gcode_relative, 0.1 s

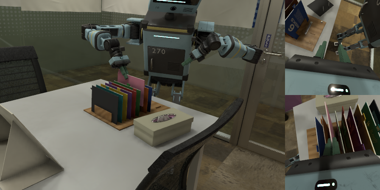R 559 -145 192, 34 58 -74, 86 -51 0, 3. L 349 155 262, -23 -67 -71, -94 33 -1, 39. Base. Camera 1844 225 576, -92 -20 -34, -23 97 7

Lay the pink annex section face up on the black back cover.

T1 G91 G1 X-5.5 Y-13.0 Z17.0 A2.4 B-0.9 C-0.1 S0.2
